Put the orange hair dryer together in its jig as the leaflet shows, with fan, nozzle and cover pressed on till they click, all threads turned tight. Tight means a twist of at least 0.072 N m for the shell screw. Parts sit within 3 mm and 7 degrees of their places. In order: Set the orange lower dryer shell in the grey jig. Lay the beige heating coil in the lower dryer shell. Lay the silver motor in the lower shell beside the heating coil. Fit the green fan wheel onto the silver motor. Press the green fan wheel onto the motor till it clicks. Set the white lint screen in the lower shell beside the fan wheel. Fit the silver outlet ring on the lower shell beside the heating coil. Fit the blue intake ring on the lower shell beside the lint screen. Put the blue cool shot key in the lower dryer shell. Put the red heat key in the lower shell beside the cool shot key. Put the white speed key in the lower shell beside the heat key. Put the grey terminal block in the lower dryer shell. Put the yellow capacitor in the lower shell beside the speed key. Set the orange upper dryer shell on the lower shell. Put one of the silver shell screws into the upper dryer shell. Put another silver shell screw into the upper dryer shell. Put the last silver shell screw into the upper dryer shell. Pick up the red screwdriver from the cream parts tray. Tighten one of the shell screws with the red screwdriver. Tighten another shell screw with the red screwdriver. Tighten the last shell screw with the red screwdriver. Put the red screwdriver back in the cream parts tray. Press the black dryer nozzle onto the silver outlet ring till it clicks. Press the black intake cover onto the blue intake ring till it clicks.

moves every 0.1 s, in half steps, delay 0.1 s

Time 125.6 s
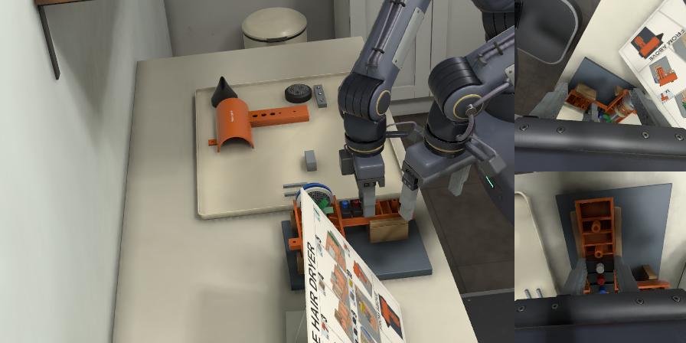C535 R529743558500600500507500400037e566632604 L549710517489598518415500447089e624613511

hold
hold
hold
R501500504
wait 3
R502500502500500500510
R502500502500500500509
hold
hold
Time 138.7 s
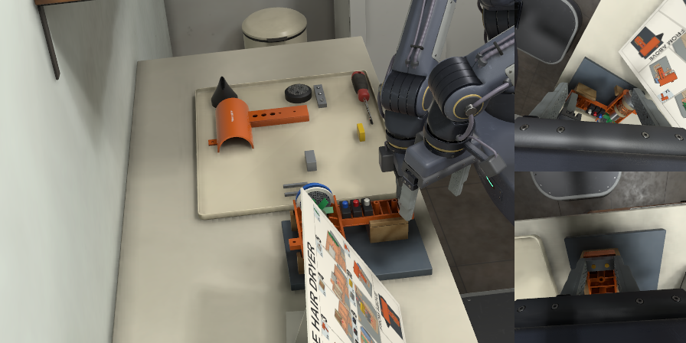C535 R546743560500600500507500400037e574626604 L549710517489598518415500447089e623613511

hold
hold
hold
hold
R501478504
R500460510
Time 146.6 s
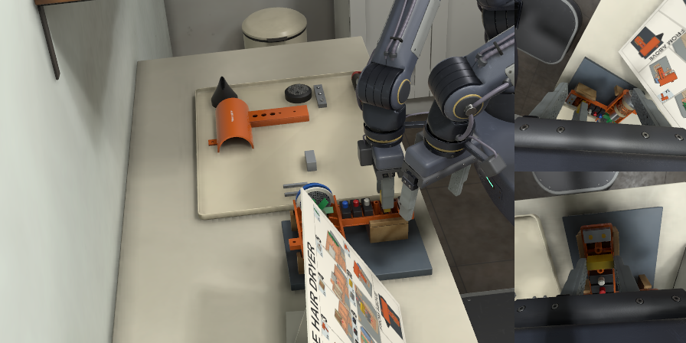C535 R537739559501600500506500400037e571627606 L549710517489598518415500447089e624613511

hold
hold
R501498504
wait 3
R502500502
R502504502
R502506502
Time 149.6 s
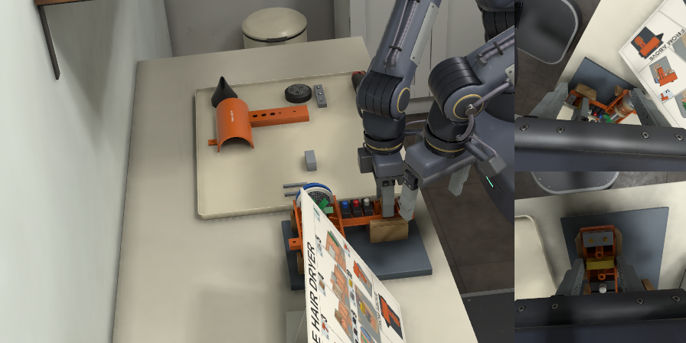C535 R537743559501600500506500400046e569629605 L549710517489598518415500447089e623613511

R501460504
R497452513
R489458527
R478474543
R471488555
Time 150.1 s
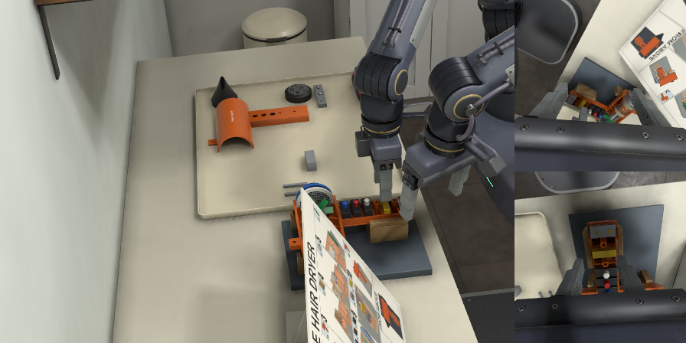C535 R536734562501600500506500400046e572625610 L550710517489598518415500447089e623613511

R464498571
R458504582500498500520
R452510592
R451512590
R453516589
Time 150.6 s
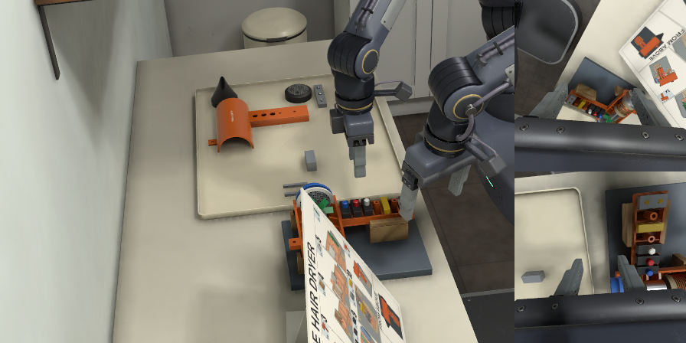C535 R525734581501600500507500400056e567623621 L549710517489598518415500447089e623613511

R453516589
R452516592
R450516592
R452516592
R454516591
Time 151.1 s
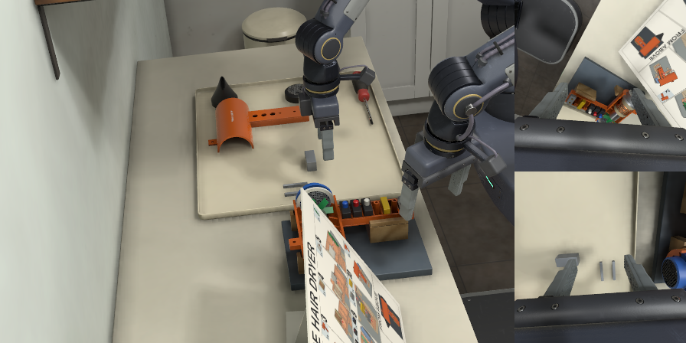C535 R512739605501600500507500400066e560626634 L549710517489598518415500447089e624613511

R453514589500500502500
R452516592
R452516592
R452516592
R451516590
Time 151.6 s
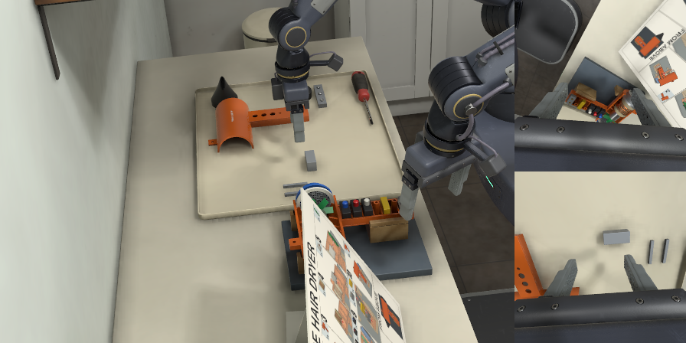C535 R499743629501600500507500400066e554631645 L549710517489598518415500447089e624613511

R452516592
R451516590
R451514590
R456514583
R462514573
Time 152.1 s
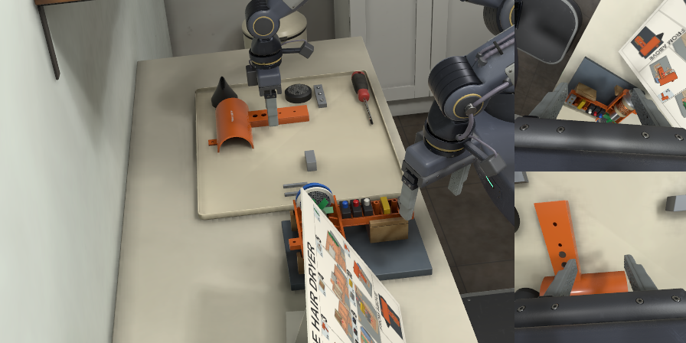C535 R485748653501600500507500400066e547641656 L549710517489598518415500447089e624613511

R471510557
R480506539
R490502519
hold
hold
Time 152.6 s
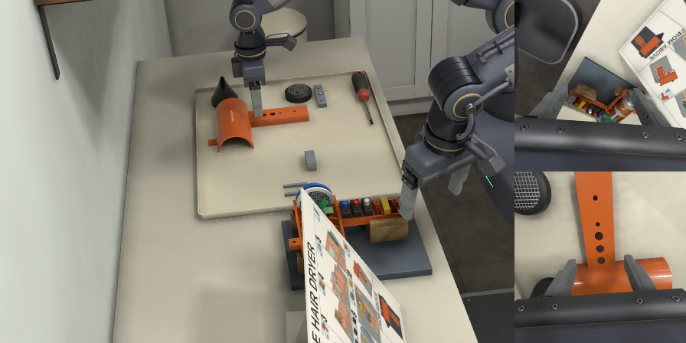C535 R478751667501600500507500400066e543649662 L549710517489598517415500447089e624613511

hold
hold
hold
R502498498
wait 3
R502518500
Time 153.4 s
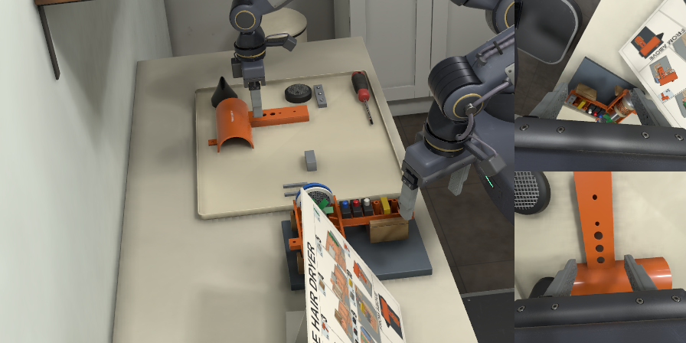C535 R478750666500600500507500400066e543649662 L549710517489598517415500447089e624613511

R504536499
R502540502
R502534502
R502518500
hold
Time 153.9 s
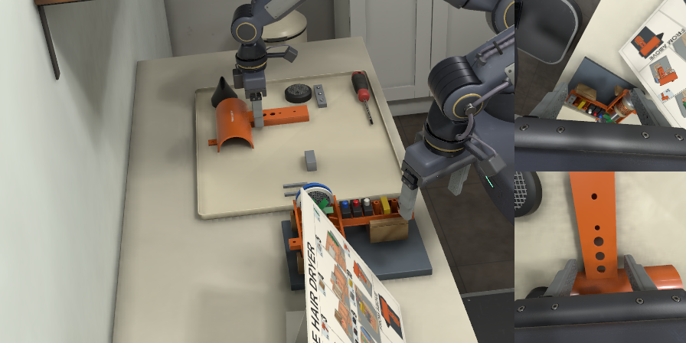C535 R478758666500600500507500400066e541653662 L549710517489598517415500447089e624613511

R502498500
R500498500500500500474
hold
R502498500
hold
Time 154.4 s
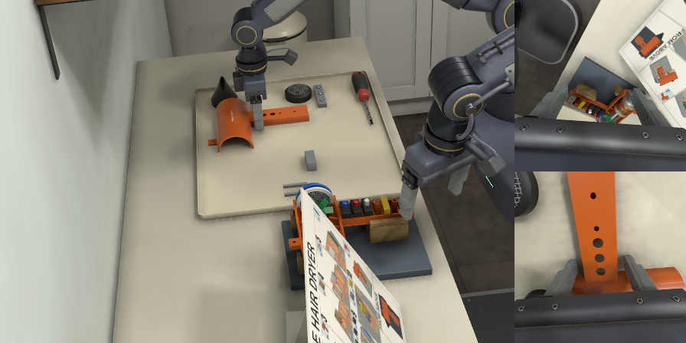C535 R478759666501600500507500400066e540653662 L549710517489598517415500447089e624613511

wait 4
R502498500500500500494
hold
hold
R503480495
R507462486
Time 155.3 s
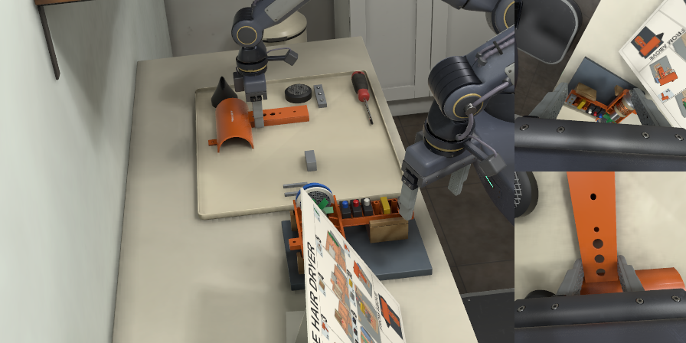C535 R478759666501600500507500400044e540653662 L549710517489598517415500447089e624613511

R514458470
R521468453498500500500
R528472431496500501500
R535470415
R540468406496500501500
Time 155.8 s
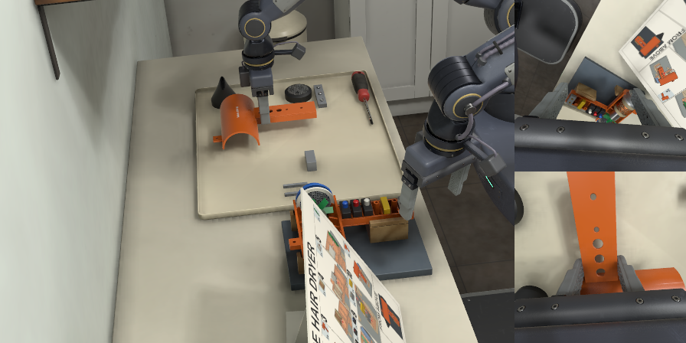C535 R483750654500600498507498400044e545645658 L549710517489598517415500447089e624613511

R541466402496500501500
R539466404496500501500
R539466404496500499500
R542468399494500499500
R541468402
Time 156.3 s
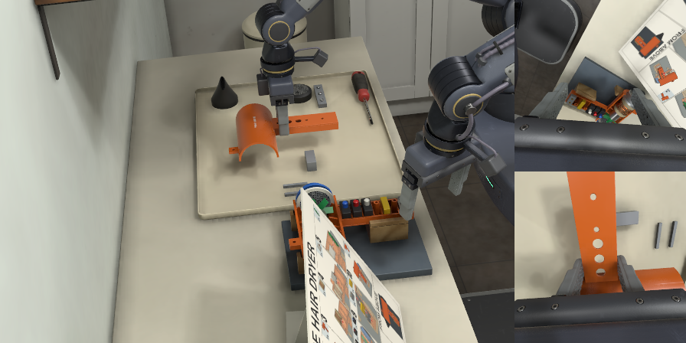C535 R493741628500600495507495400044e552634648 L549710517489598517415500447089e624613511

R541466402496500501500
R541466402496500501500
R541468402496500501500
R541470404496500501500
R541476404494500499500
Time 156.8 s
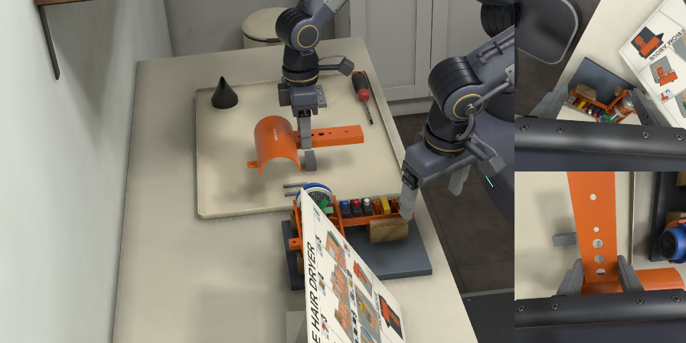C535 R504733601499600492507492401044e558627637 L549710517489598518415500447089e624613511

R541480402
R542486399496500501500
R544488397496500501500
R540492406494500501500
R537496413
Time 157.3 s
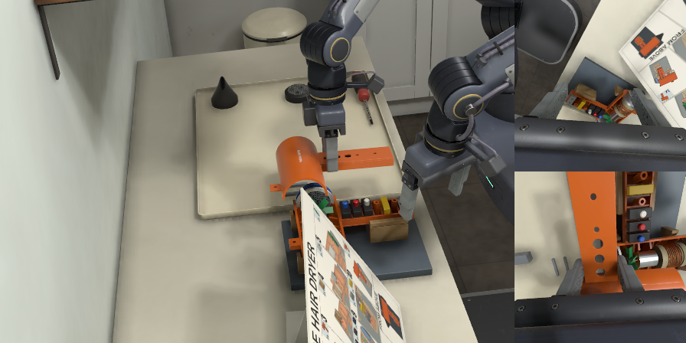C535 R515729574499599488507489401044e563625625 L549710517489598518415500447089e624613511

R530504428496500501500
R523514446
R514524468
R507530486498500500500
R504522499
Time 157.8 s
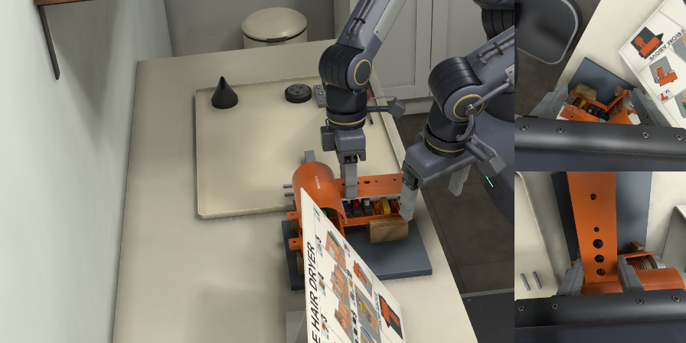C535 R521733559499599487507487401044e564628614 L549710517489598518415500447089e624613511

hold
hold
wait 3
R499498504
hold
hold
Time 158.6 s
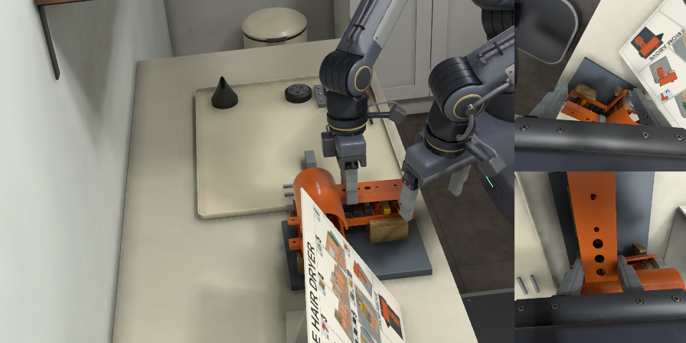C535 R521735559499599486507486401044e563629614 L549710517489598518415500447089e624613511

hold
R502498502
R502502502
R502506502500500502500
R502510502
R502510502
R502510502
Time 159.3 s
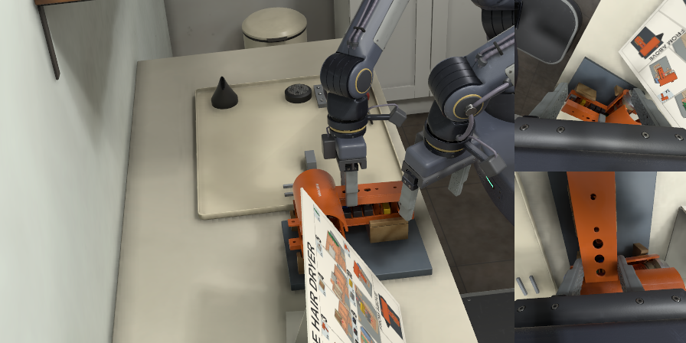C535 R521737559498599486507486401044e563630613 L549710517489598518415500447089e624613511

R500508502
R500508502498500500500
R502506500
R502504498502500500500
R502502498506500499500
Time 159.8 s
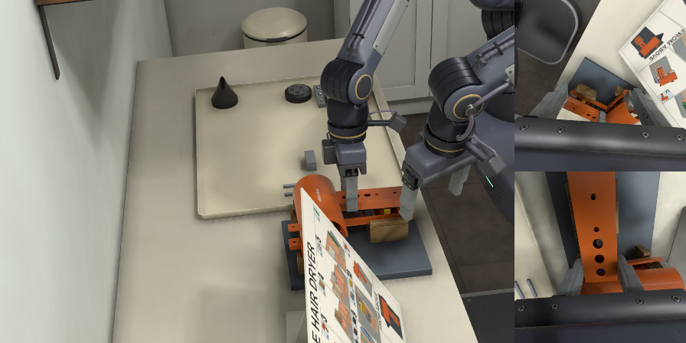C535 R521739559498599486507486401044e562631612 L549710517489598518415500447089e624613511

R502502500508500498500
R502502500510500500500
R502502500510498500500
R502504502512498498500
R500504502510500498500
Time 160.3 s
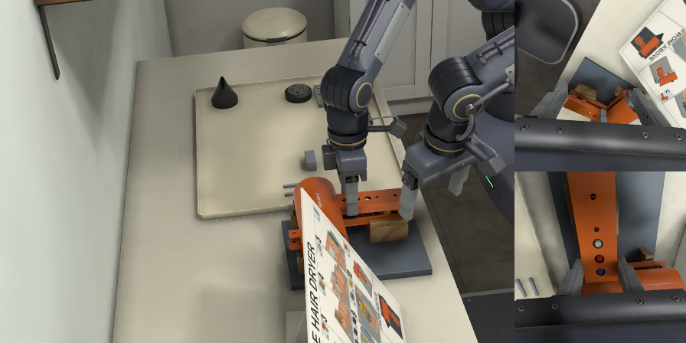C535 R521740558499600494507494400044e562633608 L549710517489598518415500447089e624613511

R500504502508500498500
R500506502
R501506504502500500500
R501504504
hold
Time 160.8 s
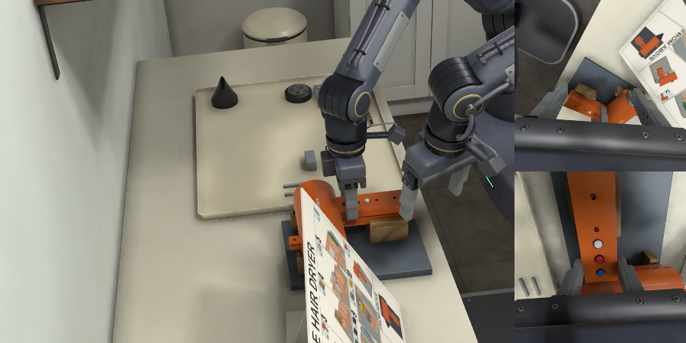C535 R521742558501600500507500400044e562635604 L549710517489598518415500447089e624613511

hold
hold
R502498502500500500511
hold
hold
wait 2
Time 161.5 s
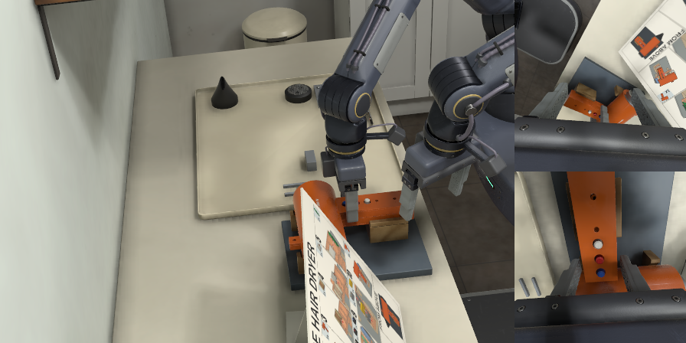C535 R521743558501600500507500400055e562635604 L549710517489598518415500447089e624613511

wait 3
R500478502
R501458506
R501452516
R500460531
R498476549500498500500
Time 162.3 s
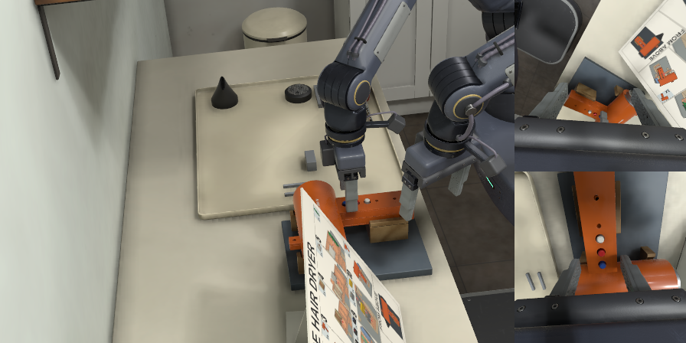C535 R521736559501600500507500400055e564632607 L549710517489598518415500447089e624613511

R497492566500496500500
R497502584500494500500
R496508597500494500463
R495510605500494500500
R497512605500494500500
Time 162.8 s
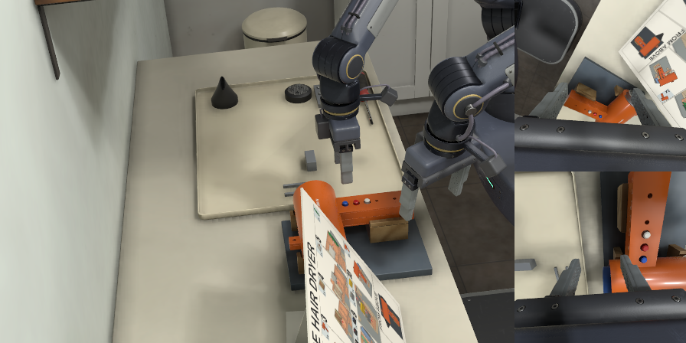C535 R520734578501600500511500401055e564626619 L549710517489598518415500447089e624613511

R497514605
R496514607500496500500
R495514605500494502500
R496514607500494502500
R495514605502494500500
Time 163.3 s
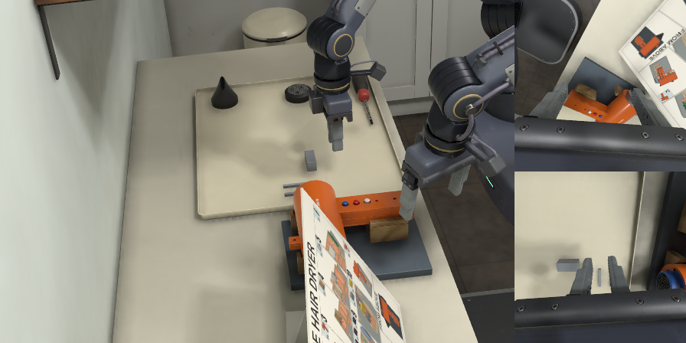C535 R518738606500600499516499401018e564623636 L549710517489598518415500447089e624613511

R496514607502494500500
R495514605500494500500
R496512607500494500500
R496512607500494500500
R495514605500494500500
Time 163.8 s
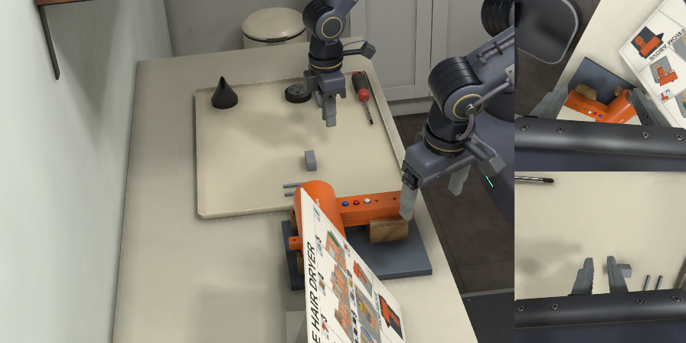C535 R517742634501600500522500402018e564623651 L549710517489598518415500447089e624613511

R495514603
R495514605502496502500
R497514605500494502500
R497514603500494500500
R495514605500494500500
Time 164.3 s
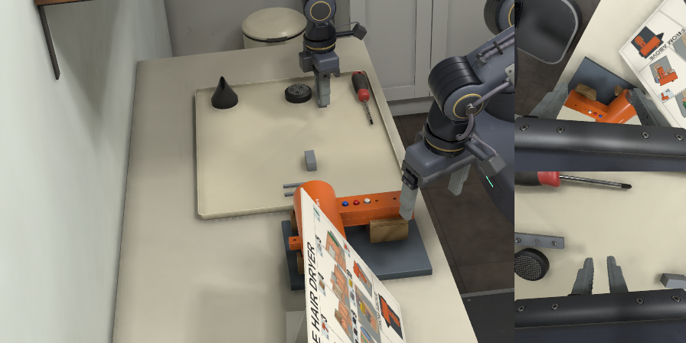C535 R515746662500600500527500404018e565627665 L549710517489598518415500447089e624613511

R495514603500494500500
R496512597502494500500
R498510586502496502500
R497508566500496502500
R499506545
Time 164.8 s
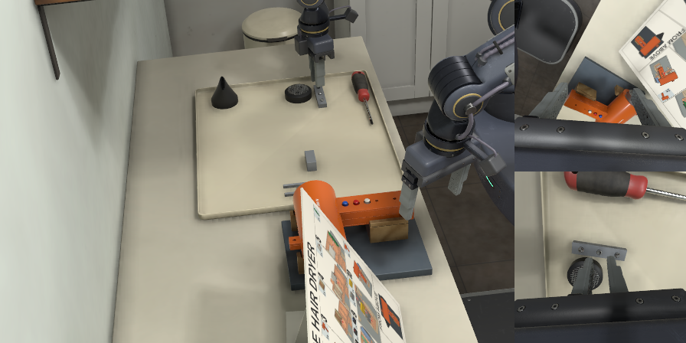C535 R514750689500600500532500405018e564633677 L549710517489598518415500447089e624613511

R501502522
hold
hold
hold
hold
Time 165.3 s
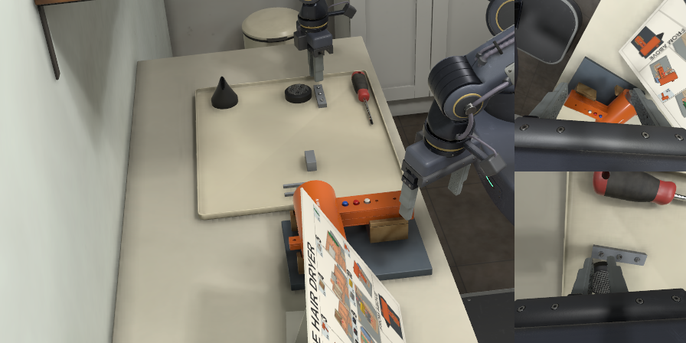C535 R513751695500600500533500405018e564635679 L549709517489598517415500447089e624613511

R502498498
hold
R502498498
hold
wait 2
R502514500
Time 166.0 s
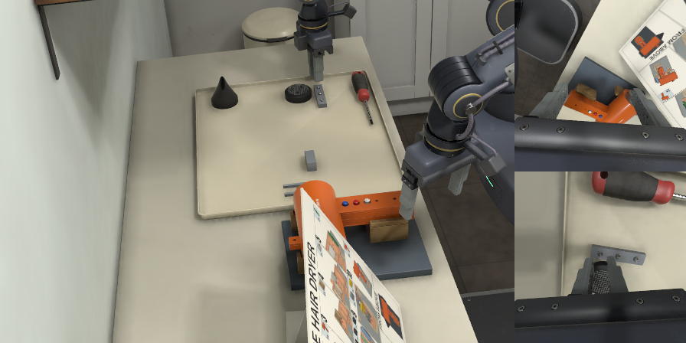C535 R513751695500600500532500405018e564634679 L549710517489598517415500447089e624613511

R502526500
R502530500
R502524500
R502514500
hold
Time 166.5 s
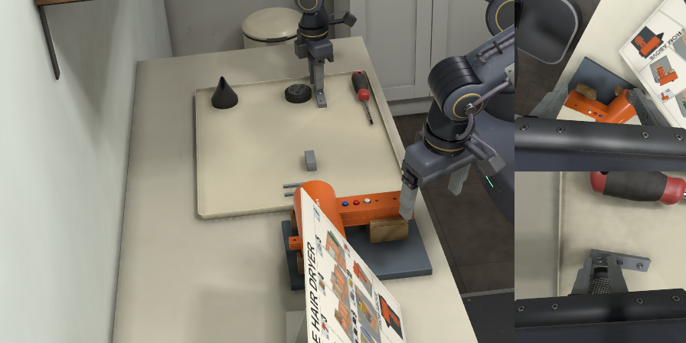C535 R513756695500600500532500405018e562637680 L549710517489598517415500447089e624613511

hold
R502498500500500500497
hold
hold
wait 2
R502498500500500500497
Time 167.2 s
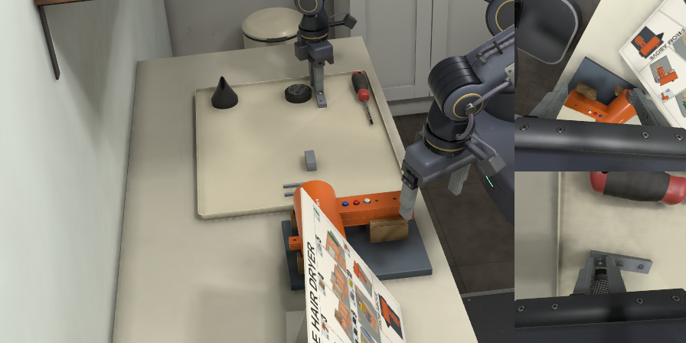C535 R513757695500600500532500405015e561638680 L549709517489598517415500447089e624613511

hold
R502498500500500500497
hold
R502500500500500500497
hold
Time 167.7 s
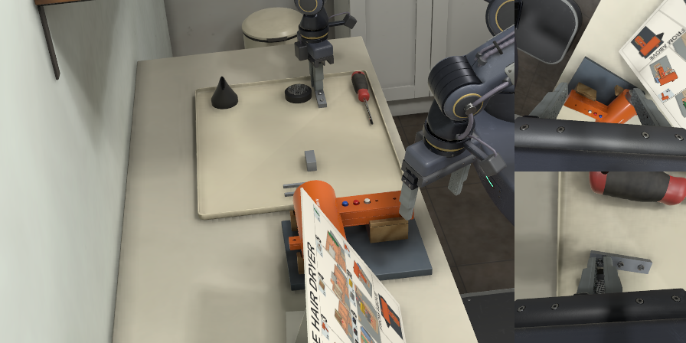C535 R513757695500600500532500405008e561638680 L549709517489598517415500447089e624613511

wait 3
R502488500
R502478500
R500470500
R500468498
R500470488
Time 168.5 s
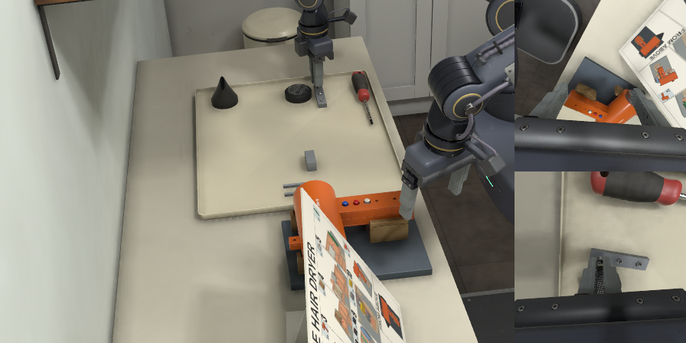C535 R513753695500600500532500405008e563636680 L549710517489598517415500447089e624613511

R499478476
R497482456500502500500
R493484436500504500500
R491484416500504500500
R490480404500504500500
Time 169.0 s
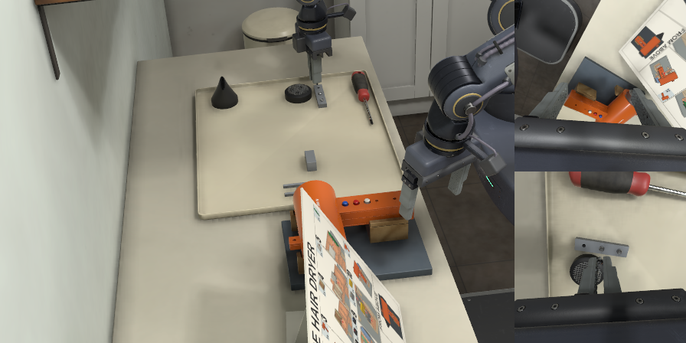C535 R512748686500600500531500405008e564632675 L549709517489598517415500447089e624613511

R490478396500506500500
R489480396500506500500
R488480394500504500500
R488480394500504500500
R490480394500506500500
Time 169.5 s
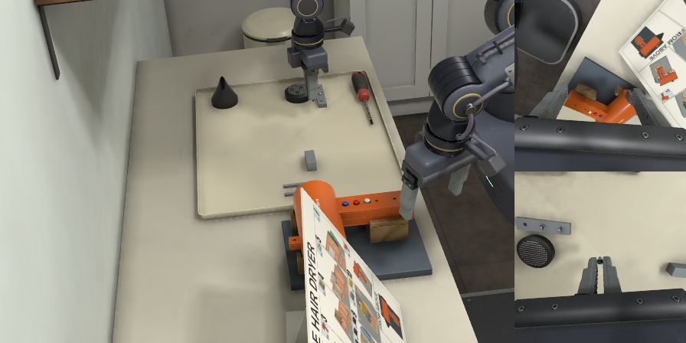C535 R509743659500600500527500404008e563627663 L549710517489598517415500447089e624613511

R490480394500506500500
R488478396498506500500
R487478397498504500500
R488480394500504500500
R488480394500504500500
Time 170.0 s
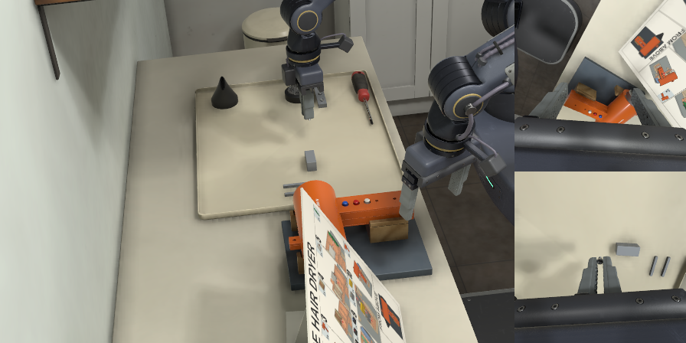C535 R505737631500600500522500402008e560626649 L549710517489598517415500447089e624613511

R488480396498506500500
R491480398498506500500
R489480400500504500500
R488478396500504500500
R488480396500506500500
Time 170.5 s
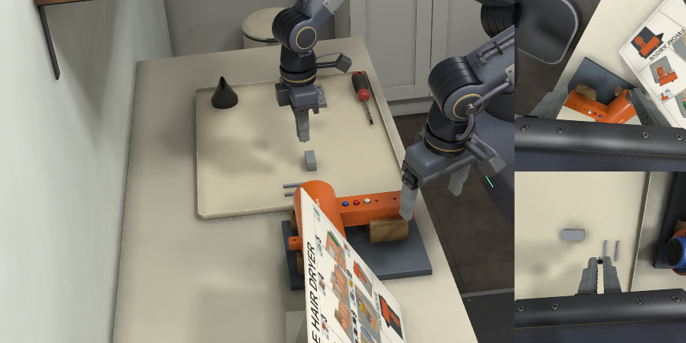C535 R502732603501600500518500402008e558628634 L549710517489598517415500447089e624613511

R489480398
R489480398498504500500
R488482396498506500500
R489488398
R488494396500504502500
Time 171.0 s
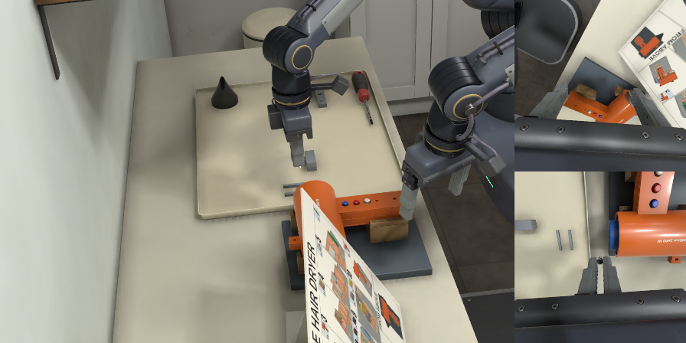C535 R498727574501600500513500401008e555635617 L549710517489598517415500447089e624613511

R488500396500506502500
R489506400498506500500
R491512410498504500500
R491516428
R493526448498502500500
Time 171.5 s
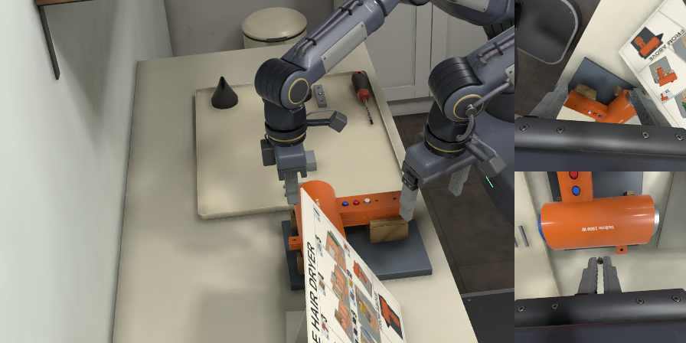C535 R495728547501600500508500400008e552651598 L549710517489598518415500447089e624613511

R495540468
R499542486
R502536498
R501520504500502502500
hold
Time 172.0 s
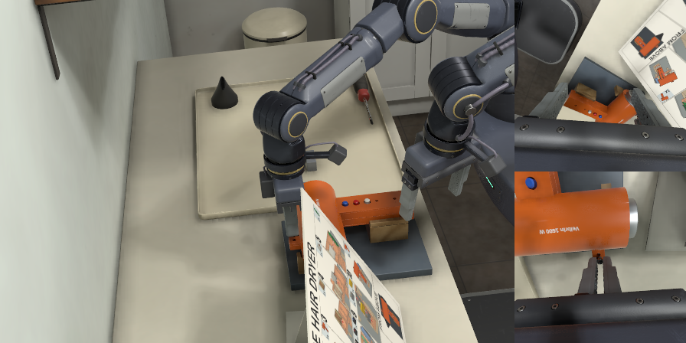C535 R494738539501600500507500400008e550663591 L549710517489598518415500447089e624613511

hold
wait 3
R501498504
hold
hold
R503498504
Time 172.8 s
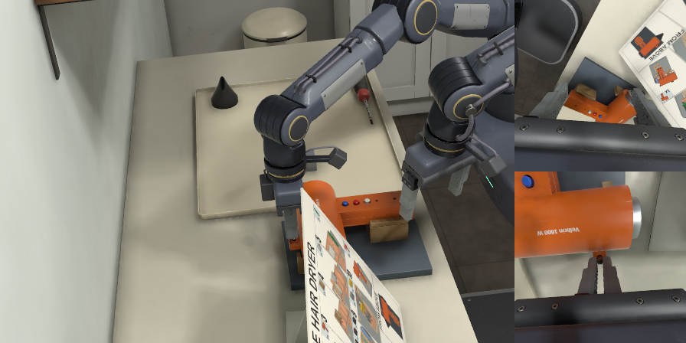C535 R494739539500600500506500400008e550663591 L549710517489598518415500447089e624613511

hold
hold
R502500502500498498500
hold
R502502502500500498500
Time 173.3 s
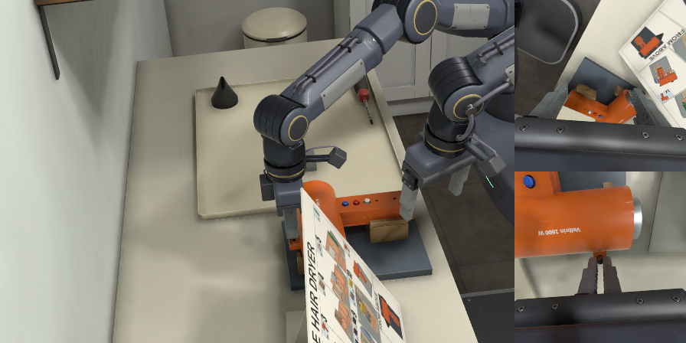C535 R494739539501600500507500400008e550663592 L549710517489598518415500447089e624613511

R502502502500500498500
R503506504
R503506504
R502506502
R500506502
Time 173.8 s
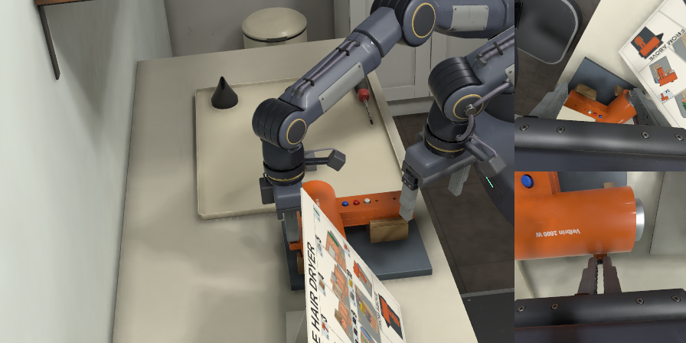C535 R494741539502600500507500400008e549665592 L549710517489598518415500447089e624613511

hold
R502498502
R502494502
hold
hold
hold
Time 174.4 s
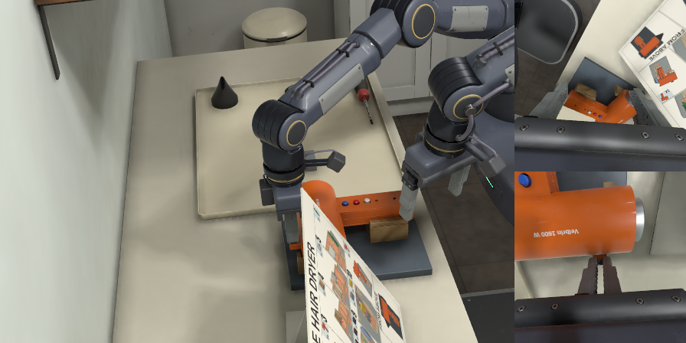C535 R494741539502600500507500400008e549665591 L549710517489598518415500447089e624613511

hold
R500496502498500500508
hold
hold
hold
hold
